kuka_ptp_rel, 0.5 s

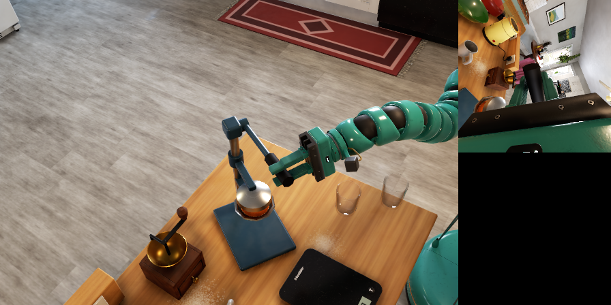R joints 12 19 -30 15 -46 -16 -74, 883 96 386, 96 21 -17, 19 -9 98, 28. Torso joints 768. Camera 1017 683 1142, -5 -66 -75, -98 17 -9

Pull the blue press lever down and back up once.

PTP_REL {A1 -0.21, A2 -0.26, A3 0.08, A4 -0.06, A5 -0.81, A6 0.34, A7 -0.77}
GRIP(18.7)
